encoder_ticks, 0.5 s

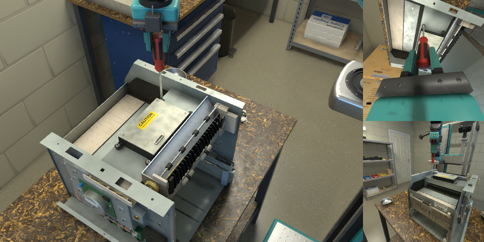R joints -29 33 82 1 65 91, 684 149 496, 1 0 -100, -89 -46 0, 27. Torso joints 904. Camera 278 664 941, 38 -57 -73, -83 -55 0
1718,2420,2977,2057,2793,3082,27,904

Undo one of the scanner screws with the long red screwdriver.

1722,2416,2989,2049,2784,2333,17,903
